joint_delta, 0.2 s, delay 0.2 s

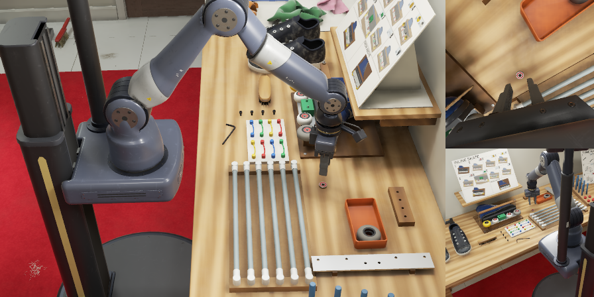R joints 5 49 78 0 53 12, 561 -42 73, -1 1 -100, -30 -95 0, 34. Torso joints 464. Base. Camera 326 -1271 1144, -2 78 -63, 100 0 -4

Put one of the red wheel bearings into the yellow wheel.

R501531504499463500500 B500500500
